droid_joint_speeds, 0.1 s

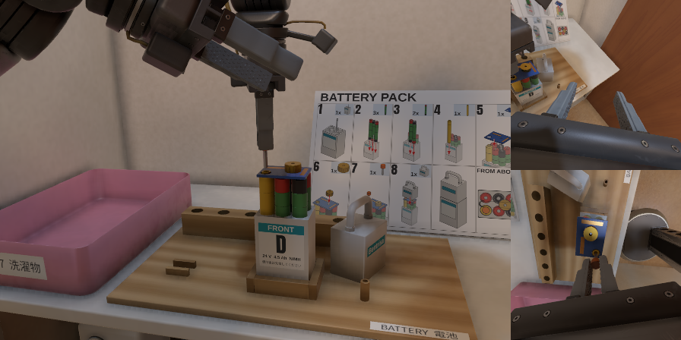R joints 90 33 -115 116 -67 -10 73, 438 -230 1043, 0 0 -100, -99 -14 0, 13. L joints 26 -7 -79 120 -20 -71 59, 252 -249 1149, 28 -82 -50, -87 -44 22, 60. Torso joints 946. Camera -197 -267 1178, 96 8 -27, 7 -100 -4

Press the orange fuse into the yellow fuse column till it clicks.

[-0.10, -0.01, -0.02, -0.09, 0.06, -0.08, -0.08, 1.00, 0.00, -0.01, 0.01, -0.02, -0.01, 0.00, 0.00, 0.45, 0.000]
